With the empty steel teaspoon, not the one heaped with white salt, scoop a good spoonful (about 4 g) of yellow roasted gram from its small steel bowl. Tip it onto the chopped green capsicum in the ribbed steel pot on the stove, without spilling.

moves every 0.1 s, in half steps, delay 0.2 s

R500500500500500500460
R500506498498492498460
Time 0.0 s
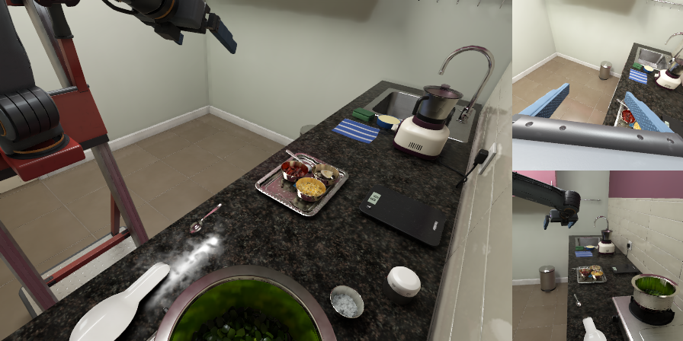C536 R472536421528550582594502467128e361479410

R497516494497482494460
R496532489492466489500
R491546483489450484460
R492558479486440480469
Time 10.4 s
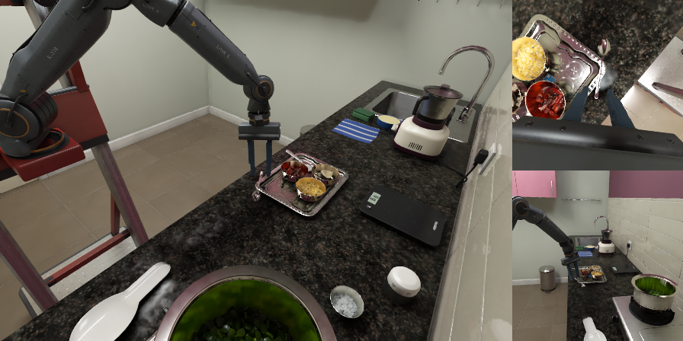C536 R511638430509597477402512516039e421508430

hold
R500500500500500500497
hold
R500500500500500500497
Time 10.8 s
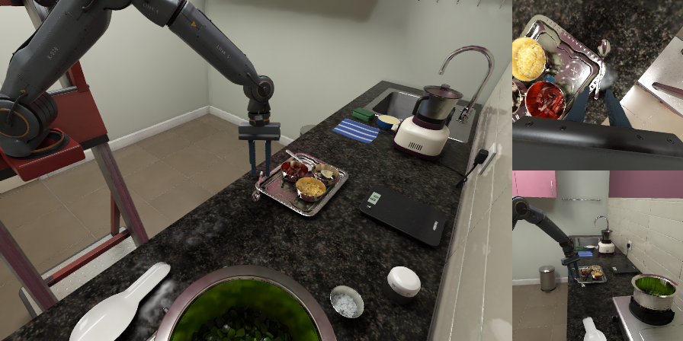C536 R511638430509597477402512516033e421508430

hold
R500500500500500500497
hold
R500500500500500500473
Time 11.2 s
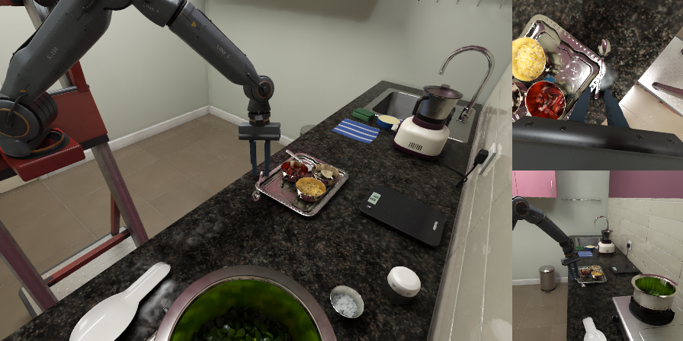C536 R511638430509597477402512516027e421508430

hold
hold
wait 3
R498486500
R497472494
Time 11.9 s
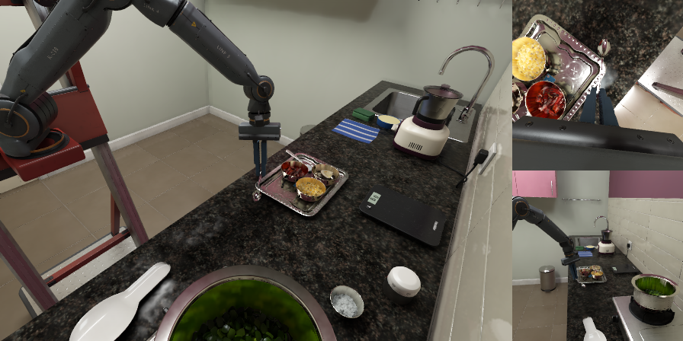C536 R511638430509597477402512516008e421508430

R487466470498496498500
R474474442494490499500
R464486423492488499500
R461500415492486499500
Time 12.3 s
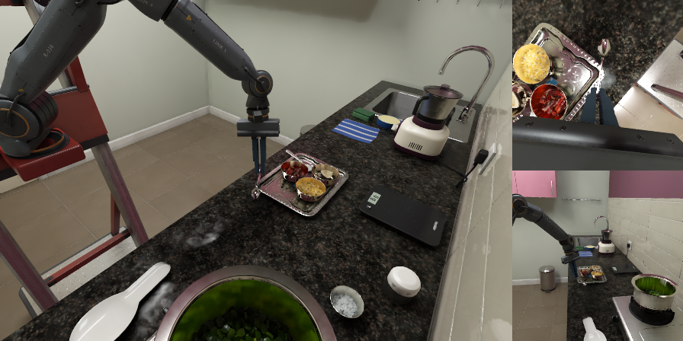C536 R510633426510597477402513514008e418505428

R458506412489486498500
R461510415489488498500
R471522440494492499500
R484532464496494501500
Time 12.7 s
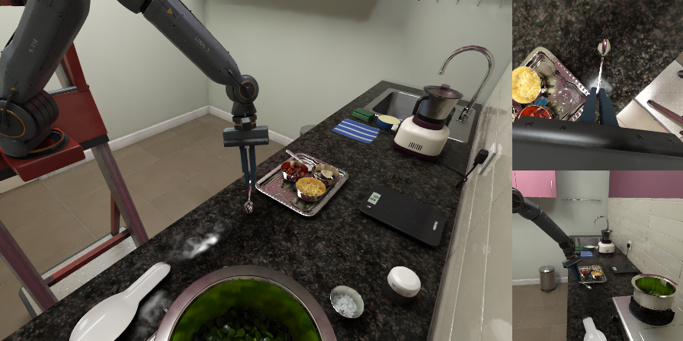C536 R502633408514595472401515503008e412499422

R491534485
R497526494
R500514500
hold
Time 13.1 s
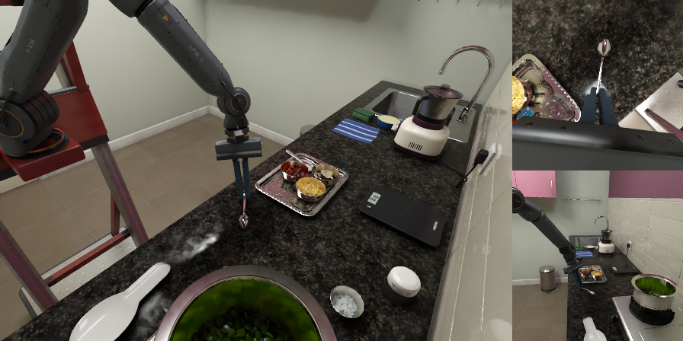C536 R498639402515594470401515499008e412499419

hold
hold
R500500500500500500520
hold
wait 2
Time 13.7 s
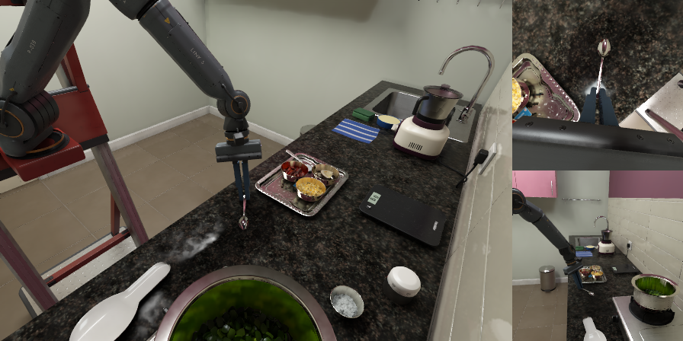C536 R499640402515594470401515499008e413500419

hold
hold
hold
hold
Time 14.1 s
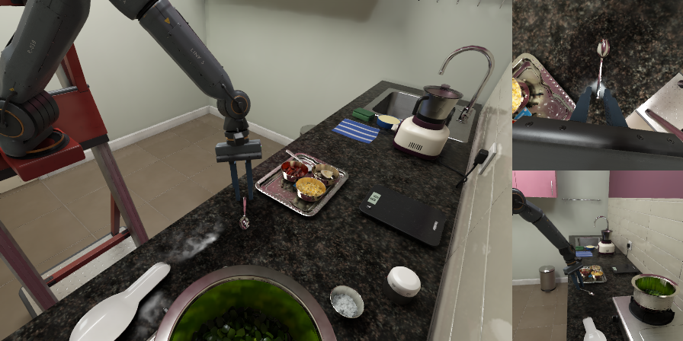C536 R499640402515594470401515499028e413500419

R500494486
R499490472498500500500
R499494458
R500500455496500503500
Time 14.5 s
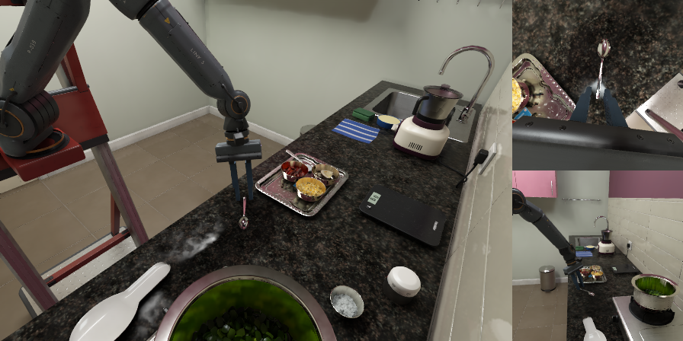C536 R499640401515594470401515499028e413499419

R499506462
R502510475
R500508488
hold
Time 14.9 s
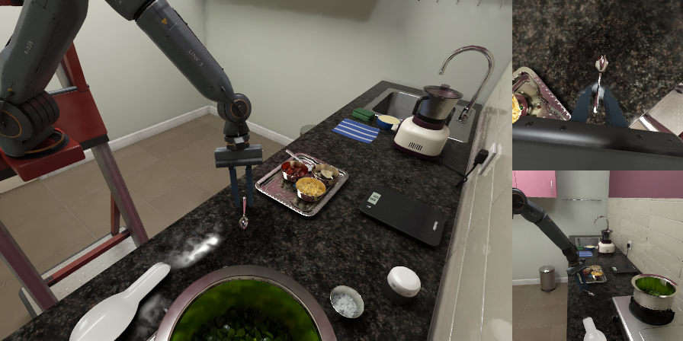C536 R499639393513594469401514499028e413500415

hold
R500502500500500500472
hold
hold
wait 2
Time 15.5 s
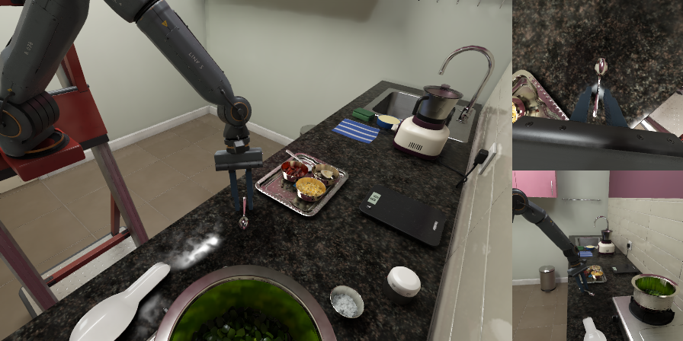C536 R499640391513594469401514499028e414500415

hold
hold
hold
R510490496500500500497
R521478492502498500507
